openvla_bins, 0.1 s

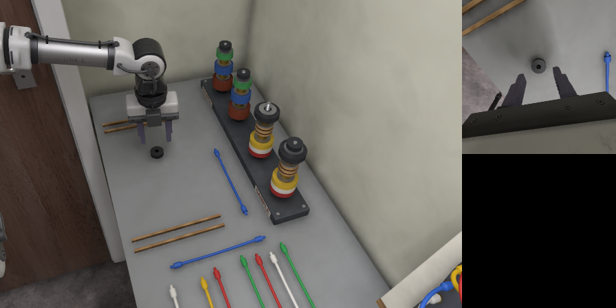R -182 -41 951, -7 66 74, 98 -10 19, 50. Base. Camera 1555, 8 -67 -74

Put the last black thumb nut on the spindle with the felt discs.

128 129 129 128 128 128 117 128 128 128
